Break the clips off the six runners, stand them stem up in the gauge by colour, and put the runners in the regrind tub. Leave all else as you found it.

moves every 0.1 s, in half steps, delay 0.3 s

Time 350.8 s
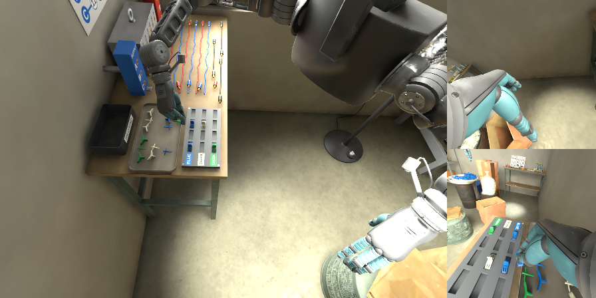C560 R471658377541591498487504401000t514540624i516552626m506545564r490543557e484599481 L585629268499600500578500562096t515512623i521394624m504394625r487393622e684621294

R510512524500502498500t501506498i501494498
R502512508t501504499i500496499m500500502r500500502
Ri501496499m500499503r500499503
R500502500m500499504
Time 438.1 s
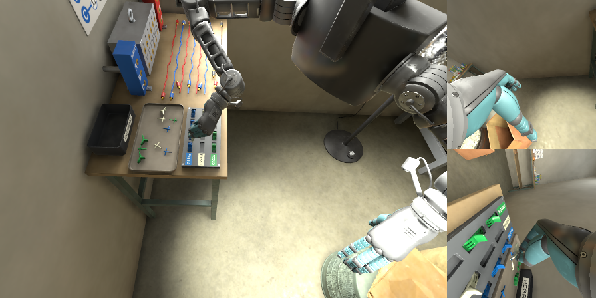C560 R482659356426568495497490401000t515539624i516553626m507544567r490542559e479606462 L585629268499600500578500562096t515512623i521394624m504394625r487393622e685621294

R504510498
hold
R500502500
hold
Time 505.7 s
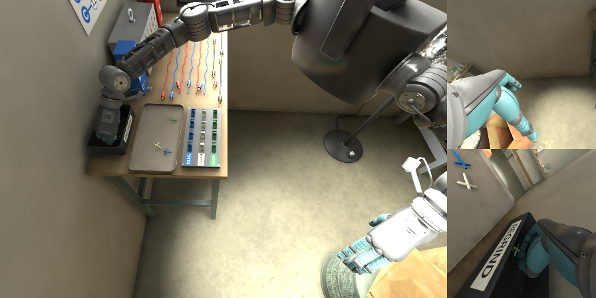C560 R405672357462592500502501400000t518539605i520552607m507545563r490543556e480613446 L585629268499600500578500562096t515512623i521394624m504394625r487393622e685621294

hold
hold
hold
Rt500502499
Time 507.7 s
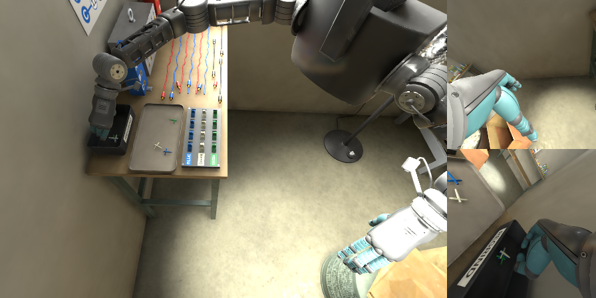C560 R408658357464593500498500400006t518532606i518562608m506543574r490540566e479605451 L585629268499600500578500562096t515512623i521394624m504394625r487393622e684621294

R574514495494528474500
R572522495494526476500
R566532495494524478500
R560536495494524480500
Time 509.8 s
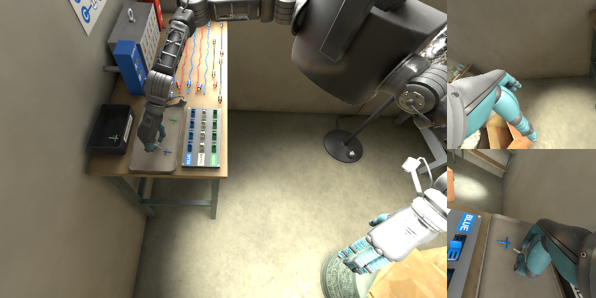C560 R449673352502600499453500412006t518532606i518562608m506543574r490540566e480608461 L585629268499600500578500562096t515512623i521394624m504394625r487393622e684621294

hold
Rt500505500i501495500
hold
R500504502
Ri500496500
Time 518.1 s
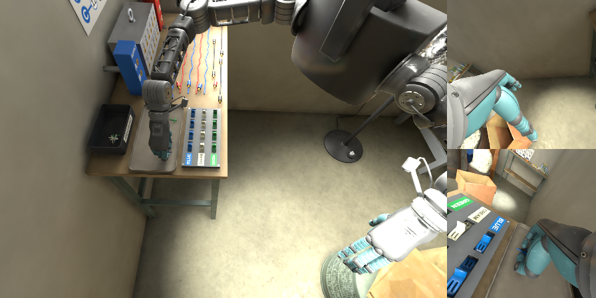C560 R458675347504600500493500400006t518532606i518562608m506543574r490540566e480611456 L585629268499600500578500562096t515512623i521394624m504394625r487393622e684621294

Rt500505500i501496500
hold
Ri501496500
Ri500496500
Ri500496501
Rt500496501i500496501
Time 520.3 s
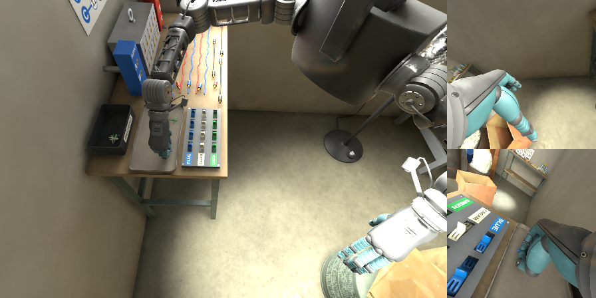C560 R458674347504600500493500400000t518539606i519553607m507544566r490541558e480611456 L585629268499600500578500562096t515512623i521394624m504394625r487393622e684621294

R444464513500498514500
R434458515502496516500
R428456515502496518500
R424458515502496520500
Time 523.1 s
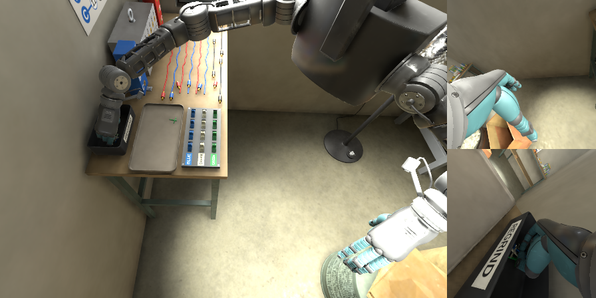C560 R406672357462592500502501400000t518537606i520554608m507545563r490542556e480613447 L585629268499600500578500562096t515512623i521394624m504394625r487393622e684621294

R500490500i499500500m500500506r500499505e496488500
R500470500r500500503
R502444502
R506424506500502498500r500500501
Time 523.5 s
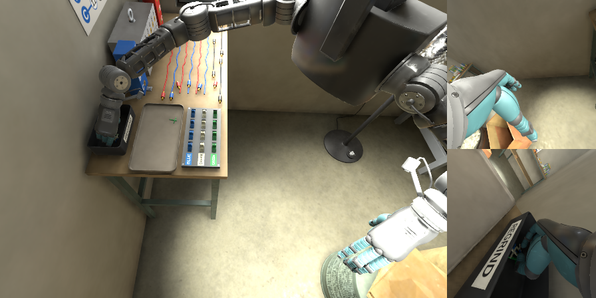C560 R406672358462592500502501400006t518532607i519562608m507543570r490540563e480612447 L585629268499600500578500562096t515512623i521394624m504394625r487393622e684621294

R528428518500504492500
R560456537498508484500
R585488553498510476500e503482592
R595502559498510472500
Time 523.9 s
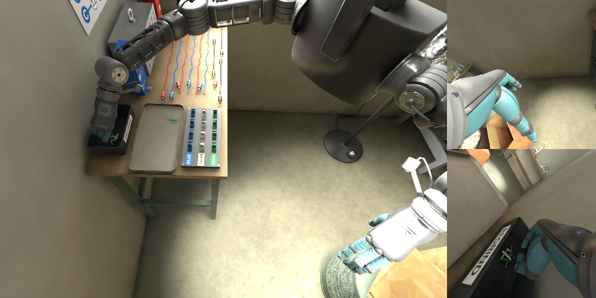C560 R406662358462592500501501400006t518532607i518562608m507543574r490540566e479608449 L585629268499600500578500562096t515512623i521394624m504394625r487393622e684621294

R593510555498510474500
R587520549498510474500
R581530547498510476500
R571536543498510478500
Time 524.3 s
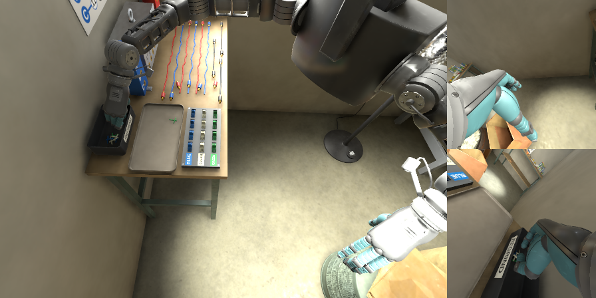C560 R421656367475597501495500400006t518532607i518562608m507543574r490540566e480603466 L585629268499600500578500562096t515512623i521394624m504394625r487393622e684621294

R566540539498508480500
R562540537498508482500
R554534531498506484500
R540526524500504488500e512496526
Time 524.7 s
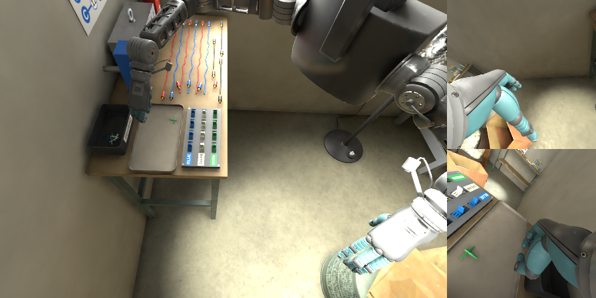C560 R439661377490600501487499401006t518532607i518562608m507543574r490540566e484604480 L585629268499600500578500562096t515512623i521394624m504394625r487393622e684621294

R524514514500502492500
R510506506500502496500
R504504502
hold
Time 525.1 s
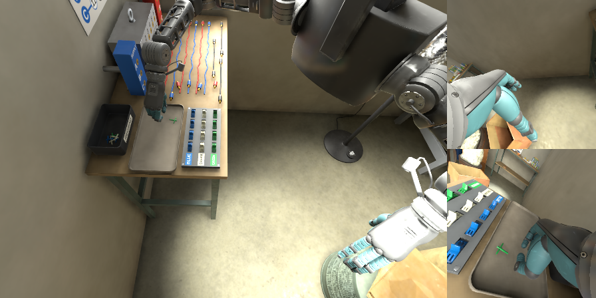C560 R451669384502600500483500402006t518532607i518562608m507543574r490540566e487605489 L585629268499600500578500562096t515512623i521394624m504394625r487393622e684621294

hold
hold
R512504498
R524512496
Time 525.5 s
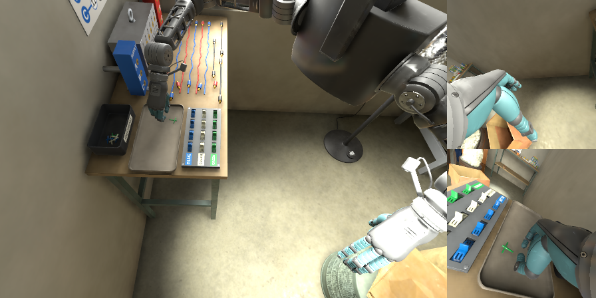C560 R452669384503600500482500402006t518532607i518562608m507543574r490540566e487605489 L585629268499600500578500562096t515512623i521394624m504394625r487393622e684621294

R530522496
R526526496
R516524496
R506520498
R500512500
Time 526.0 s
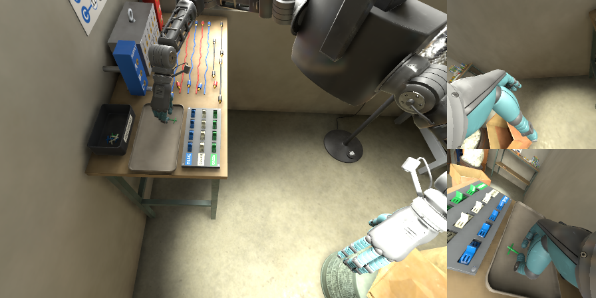C560 R455672384503600500482500402006t518532607i518562608m507543574r490540566e488605490 L585629268499600500578500562096t515512623i521394624m504394625r487393622e684621294

hold
hold
Rt500505500i501495500
hold
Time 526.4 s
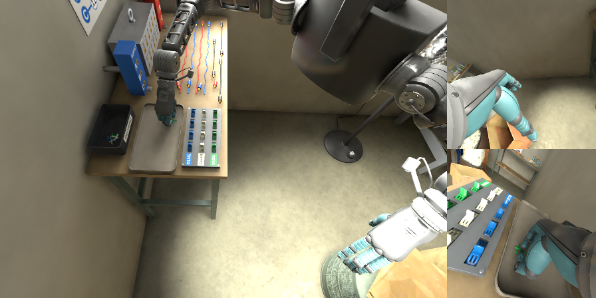C560 R457675383503600500482500402005t518532606i518562608m507543574r490540566e488606489 L585629268499600500578500562096t515512623i521394624m504394625r487393622e684621294

hold
Ri500496500
Ri500496501
Rt500496500
Rt500498500
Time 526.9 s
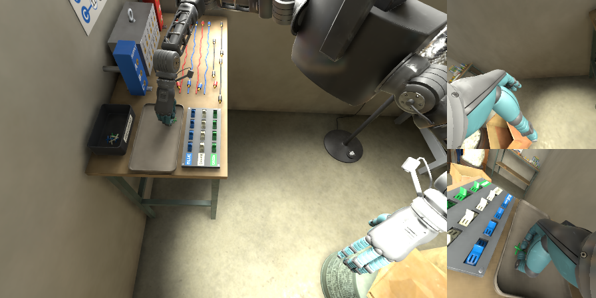C560 R457675383503600500482500402000t518536606i519557607m507543574r490540566e488606489 L585629268499600500578500562096t515512623i521394624m504394625r487393622e684621294

R502504502t500501499i500499499r500500499
Rt501506498i501497498m500500497r500500497
hold
Rt500504499i500497499m500500497r500500497
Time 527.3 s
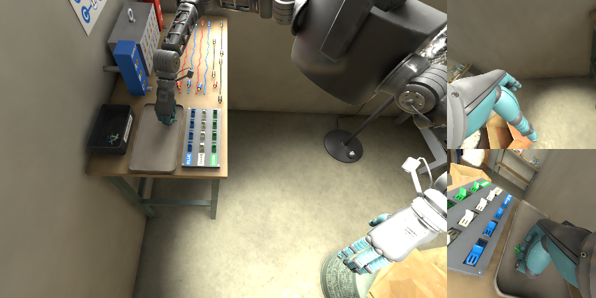C560 R457675383503600499482500402000t518535606i519553608m507543574r490540566e488606489 L585629268499600500578500562096t515512623i521394624m504394625r487393622e684621294

Ri500497499m500500497r500500497
Rm500500497
Rm500500497r500500497
Rm500500497r500501497
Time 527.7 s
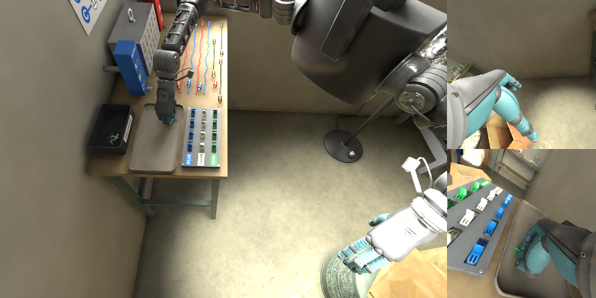C560 R457675383503600500482500402000t518538605i519552606m507544571r490540563e488606489 L585629268499600500578500562096t515512623i521394624m504394625r487393622e684621294

R500498502
R500490502t500504498i501497499m500500497r500501498
R500482500
R498476498i500496498m500501498r500501498
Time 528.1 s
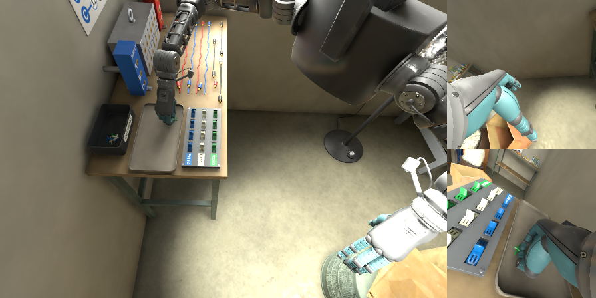C560 R457675383503600500482500402000t518538606i519552607m507544567r490540559e488606489 L585629268499600500578500562096t515512623i521394624m504394625r487393622e684621294

R492476496
R480476490500498504500
R464474482500496508500
R448466473502494514500
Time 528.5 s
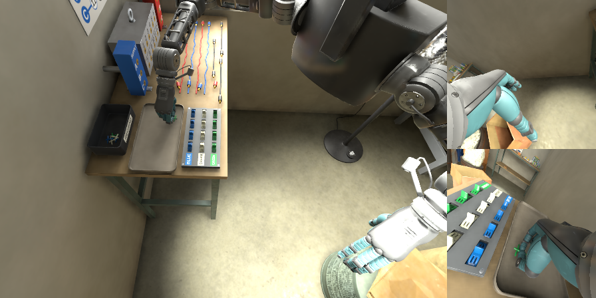C560 R457673383503600500482500402000t518539605i519552607m507544564r490542557e488606490 L585629268499600500578500562096t515512623i521394624m504394625r487393622e684621294

R436458469502492516500
R432454467502492518500
R428460465502492518500
R424464463502490520500e481490446
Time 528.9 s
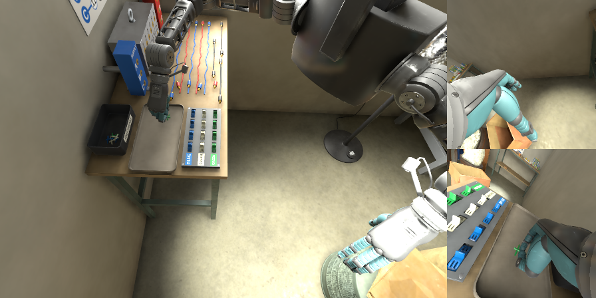C560 R451667380498600500484500401000t518539605i519552607m507545564r490542556e486605486 L585629268499600500578500562096t515512623i521394624m504394625r487393622e684621294

R419474459502490522500
R413482455502490524500
R409492455502490524500
R409496455502488524500
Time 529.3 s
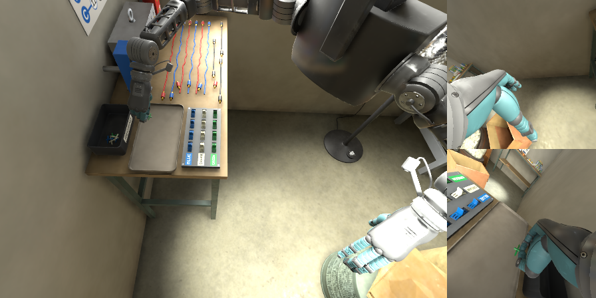C560 R436659373485599501491500400000t518539605i519552607m507545564r490542556e482604476 L585629268499600500578500562096t515512623i521394624m504394625r487393622e684621294

R420514461502490522500
R444538471500494516500
R470560486500498510500e502520468
R490566496
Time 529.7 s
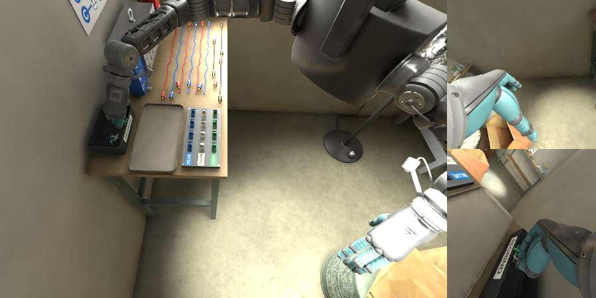C560 R414656363468595500500500400000t518539605i519552607m507545564r490542556e479606457 L585629268499600500578500562096t515512623i521394624m504394625r487393622e684621294

R498556500
R500544500
R500526500
R500512502
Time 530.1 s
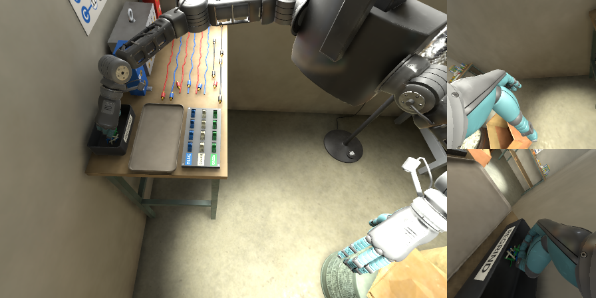C560 R408666360463593500502501400000t518539605i519552607m507545564r490542556e479609452 L585629268499600500578500562096t515512623i521394624m504394625r487393622e684621294

hold
hold
hold
hold
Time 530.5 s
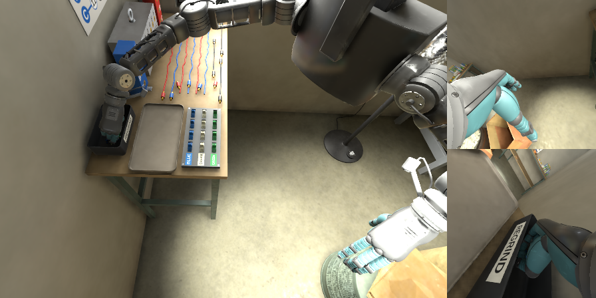C560 R409672360462593500502501400000t518539605i519552607m507545564r490542556e480612452 L585629268499600500578500562096t515512623i521394624m504394625r487393622e684621294

Rt500502499i500497498r500501500
Rt500501500i500499500r500501500
Rt500498500i500502500r500499500
Rt500496500i499504500r500499500
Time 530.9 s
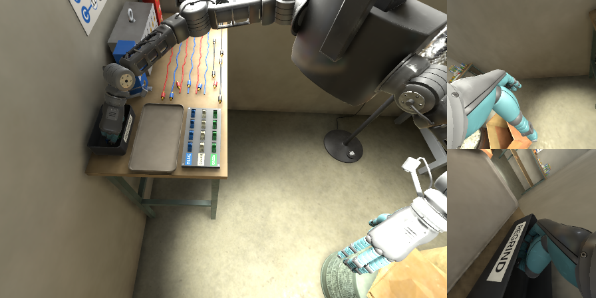C560 R409672360462593500502501400000t518539605i519552607m507545564r490542556e480612452 L585629268499600500578500562096t515512623i521394624m504394625r487393622e684621294

Rt500491500i499510500m500500502r500499502
Rt499484501i498515500m500499505r500499505
Rt499487501i498516500m499500506r500498506
Rm499500506r500499506
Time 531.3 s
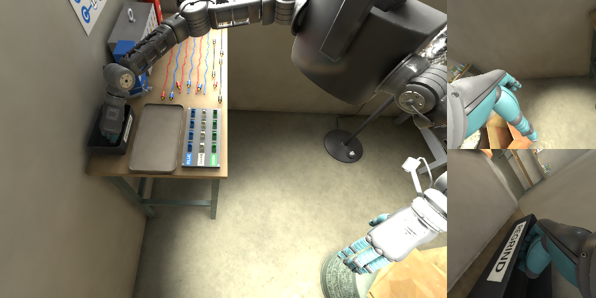C560 R409672360462593500502501400000t518537606i519554607m507545564r490542556e480612452 L585629268499600500578500562096t515512623i521394624m504394625r487393622e684621294

Rm500500506r500500505
Rt500499500
R500494500r500500502
R500476500m500500501
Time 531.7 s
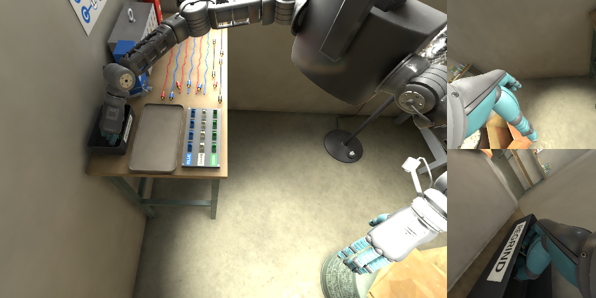C560 R409672360462593500502501400020t517522606i517571607m506544570r490540562e480612452 L585629268499600500578500562096t515512623i521394624m504394625r487393622e684621294

R500454500
R498432500
R508420502
R526416504500500498500e496462528
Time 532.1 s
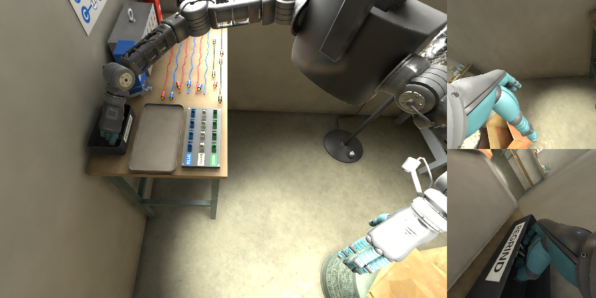C560 R409669360462593500502501400022t517521606i517573607m507544574r490540566e480610453 L585629268499600500578500562096t515512623i521394624m504394625r487393622e684621294

R552426509500500496500e497458544
R578442509500500492500e501468552
R594456511500502492500e505480558
R602460511500502492500e505482550
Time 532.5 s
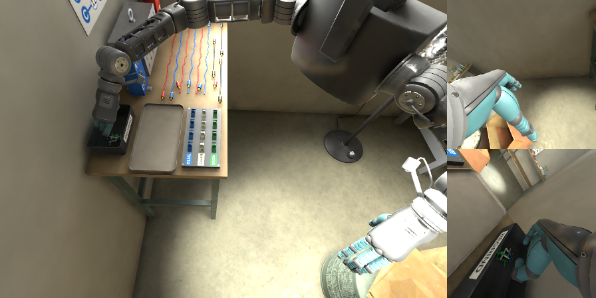C560 R412653361463593500502500400022t517521606i517573607m507544574r490540566e479603459 L585629268499600500578500562096t515512623i521394624m504394625r487393622e684621294

R602462511502500492500e507484546
R602460509500500490500e508482540
R596464509500500490500
R588466509500500492500
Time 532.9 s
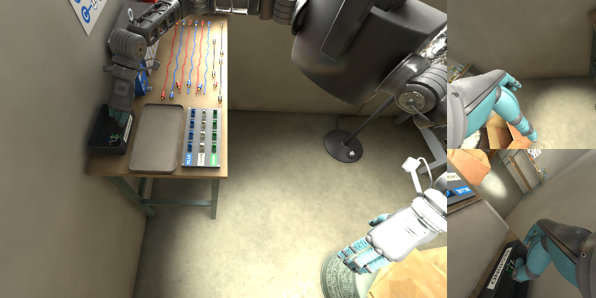C560 R428644363466594500501500400022t517521606i517573607m507544574r490540566e480600467 L585629268499600500578500562096t515512623i521394624m504394625r487393622e685621294

R572472509500500494500
R552480507500500494500
R532488502
R516494500
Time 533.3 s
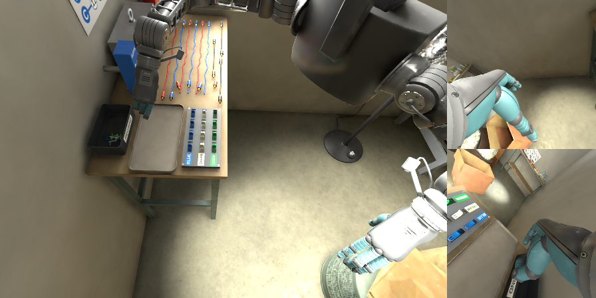C560 R448637364471596500500500400022t517521606i517573607m507544574r490540566e481597475 L585629268499600500578500562096t515512623i521394624m504394625r487393622e684621294

hold
hold
R500500500
hold
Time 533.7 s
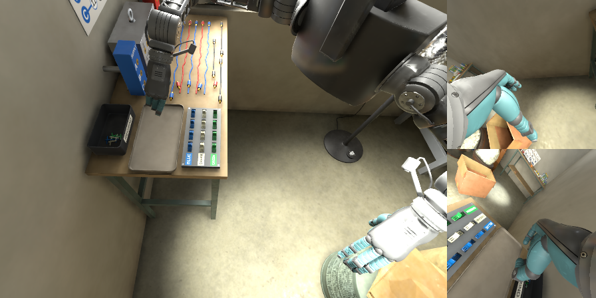C560 R456634365474597500500500400022t517521606i517573607m507544574r490540566e482596477 L585629268499600500578500562096t515512623i521394624m504394625r487393622e684621294

hold
hold
hold
hold
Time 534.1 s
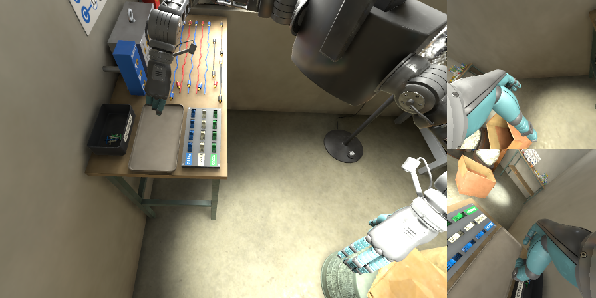C560 R456634365474597500500500400022t517521606i517573607m507544574r490540566e482596477 L585629268499600500578500562096t515512623i521394624m504394625r487393622e684621294

hold
hold
hold
hold
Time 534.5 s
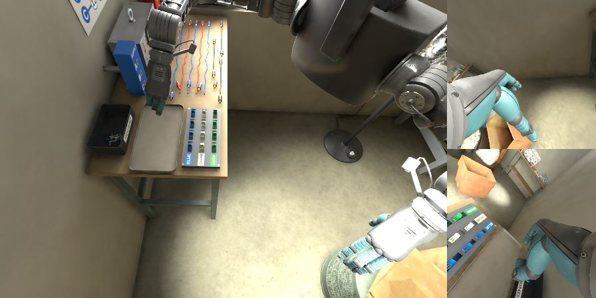C560 R456634365474597500500500400022t517521606i517573607m507544574r490540566e482596477 L585629268499600500578500562096t515512623i521394624m504394625r487393622e684621294

done
